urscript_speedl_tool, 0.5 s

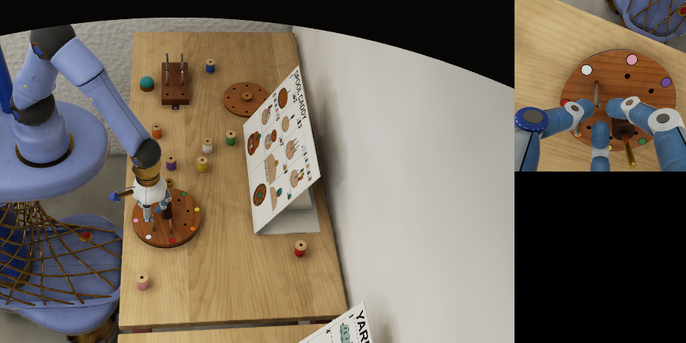R -180 1401 973, 0 100 3, 8 -3 100, 15, tips 0 -16 146, 13 7 147, -14 8 146. Base. Camera 1512, 6 78 63, 100 -7 0

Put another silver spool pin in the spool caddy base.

speedl(in_tool([0.050, 0.177, -0.061, 0.01, 0.00, -0.16]), a=5)
rq_move(219)
set_thumb([0.000, -0.005, 0.000])
set_index([0.004, 0.003, 0.000])
set_middle([-0.003, 0.001, 0.000])
set_base([0.000, 0.000, 0.000])
